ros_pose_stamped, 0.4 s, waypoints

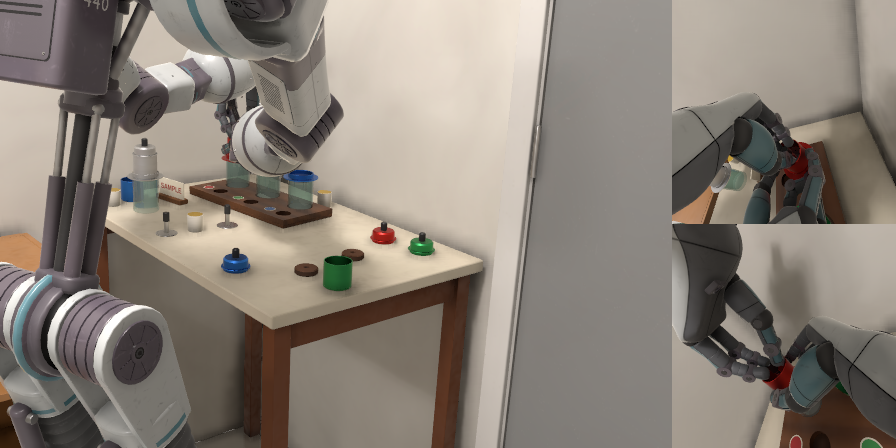R 856 433 115, 32 87 -37, 94 -35 0, 30, tips 22 22 153, 23 88 155, 9 56 79. L 855 438 159, 0 1 -100, 0 -100 -1, 7, tips 21 -45 153, 34 -73 154, 9 -72 155. Base. Camera -803 -813 581, 82 48 -30, 51 -86 4
right_pose: {position: {x: 0.8557, y: 0.4333, z: 0.1151}, orientation: {x: -0.680, y: -0.472, z: -0.460, w: 0.322}}
right_gripper: {position: 0.0303}
right_thumb: {thumb_x: 0.0216, thumb_y: 0.0215, thumb_z: 0.1530}
right_index: {index_x: 0.0226, index_y: 0.0884, index_z: 0.1549}
right_middle: {middle_x: 0.0086, middle_y: 0.0560, middle_z: 0.0787}
left_pose: {position: {x: 0.8547, y: 0.4380, z: 0.1591}, orientation: {x: -1.000, y: 0.002, z: 0.001, w: 0.004}}
left_gripper: {position: 0.0071}
left_thumb: {thumb_x: 0.0212, thumb_y: -0.0445, thumb_z: 0.1534}
left_index: {index_x: 0.0338, index_y: -0.0725, index_z: 0.1544}
left_middle: {middle_x: 0.0092, middle_y: -0.0716, middle_z: 0.1546}
base: {forward: 0.0000, left: 0.0000, turn_left: 0.000}

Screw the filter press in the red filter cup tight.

right_pose: {position: {x: 0.8561, y: 0.4329, z: 0.1129}, orientation: {x: -0.681, y: -0.472, z: -0.459, w: 0.322}}
right_gripper: {position: 0.0149}
right_thumb: {thumb_x: 0.0211, thumb_y: 0.0346, thumb_z: 0.1511}
right_index: {index_x: 0.0242, index_y: 0.0749, index_z: 0.1515}
right_middle: {middle_x: 0.0086, middle_y: 0.0561, middle_z: 0.0788}
left_pose: {position: {x: 0.8554, y: 0.4368, z: 0.1560}, orientation: {x: -1.000, y: 0.002, z: 0.001, w: 0.001}}
left_gripper: {position: 0.0000}
left_thumb: {thumb_x: 0.0222, thumb_y: -0.0530, thumb_z: 0.1507}
left_index: {index_x: 0.0330, index_y: -0.0693, index_z: 0.1537}
left_middle: {middle_x: 0.0083, middle_y: -0.0677, middle_z: 0.1530}
base: {forward: 0.0000, left: 0.0002, turn_left: 0.000}
